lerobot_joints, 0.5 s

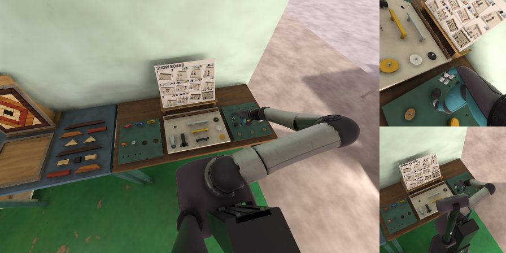R joints 83 74 43 91 -9 26 -88, 434 -303 937, -1 0 -100, 87 50 0, 52, tips 15 13 124, 24 80 126, 7 80 126, -10 40 66, -22 40 59. Torso joints 883. Base. Head -12 60. Camera 7 137 1752, 49 -10 -87, -20 -98 0
{"j1.pos": 83.1, "j2.pos": 74.0, "j3.pos": 42.5, "j4.pos": 90.9, "j5.pos": -9.4, "j6.pos": 26.1, "j7.pos": -88.2, "grip.pos": 54, "thumb_x.pos": 15.1, "thumb_y.pos": 13.3, "thumb_z.pos": 124.4, "index_x.pos": 23.9, "index_y.pos": 80.1, "index_z.pos": 125.6, "middle_x.pos": 6.8, "middle_y.pos": 80.4, "middle_z.pos": 125.6, "ring_x.pos": -10.1, "ring_y.pos": 40.5, "ring_z.pos": 65.7, "little_x.pos": -21.8, "little_y.pos": 39.5, "little_z.pos": 59.1, "t1.pos": 882.9, "forward.pos": 0.0, "left.pos": 0.0, "turn_left.pos": 0.0, "pan.pos": -11.5, "tilt.pos": 60.1}

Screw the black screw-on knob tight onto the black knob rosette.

{"j1.pos": 83.2, "j2.pos": 75.1, "j3.pos": 42.7, "j4.pos": 89.9, "j5.pos": -9.7, "j6.pos": 26.2, "j7.pos": -88.9, "grip.pos": 54, "thumb_x.pos": 15.0, "thumb_y.pos": 13.4, "thumb_z.pos": 124.4, "index_x.pos": 23.9, "index_y.pos": 79.9, "index_z.pos": 125.5, "middle_x.pos": 6.7, "middle_y.pos": 81.2, "middle_z.pos": 125.7, "ring_x.pos": -10.1, "ring_y.pos": 40.4, "ring_z.pos": 65.5, "little_x.pos": -21.6, "little_y.pos": 39.5, "little_z.pos": 59.2, "t1.pos": 882.9, "forward.pos": 0.0, "left.pos": 0.1, "turn_left.pos": 0.0, "pan.pos": -11.5, "tilt.pos": 60.1}
